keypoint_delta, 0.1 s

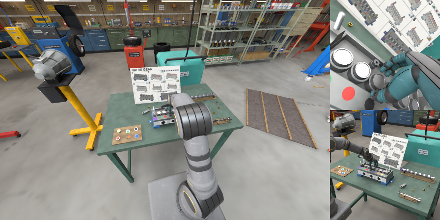R 33 561 571, 0 100 0, -4 0 100, 40, tips 12 13 104, 20 65 106, 5 66 105. Base. Camera 653, 0 70 72, 100 0 0

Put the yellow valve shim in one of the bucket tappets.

R500492500499501495499501504t500499500i499500499m501499500 B500500500
